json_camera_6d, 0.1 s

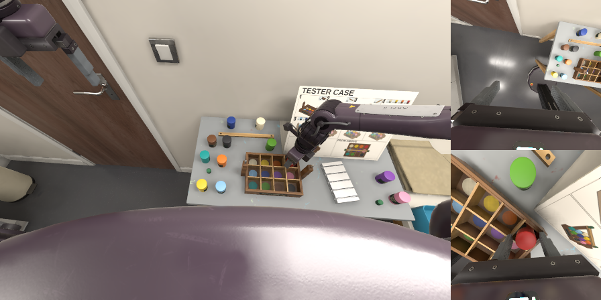R 277 44 736, 0 47 88, 75 -59 31, 56. L -333 -148 366, 0 47 88, 100 0 0, 110. Base. Head 0 62. Camera 727, 0 -47 -88
{"right": {"position": [0.277, 0.044, 0.736], "rotation": [-0.661, -0.664, 0.351, 0.751, -0.585, 0.307], "gripper": 0.056}, "left": {"position": [-0.333, -0.148, 0.366], "rotation": [0.000, -0.884, 0.468, 1.000, 0.000, -0.001], "gripper": 0.110}, "base": [0.000, 0.000, 0.000], "head": [0.000, 1.083]}

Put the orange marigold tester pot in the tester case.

{"right": {"position": [0.277, 0.042, 0.731], "rotation": [-0.661, -0.664, 0.350, 0.751, -0.585, 0.306], "gripper": 0.056}, "left": {"position": [-0.333, -0.147, 0.366], "rotation": [0.000, -0.884, 0.468, 1.000, 0.000, 0.000], "gripper": 0.110}, "base": [0.000, 0.000, 0.000], "head": [0.002, 1.081]}
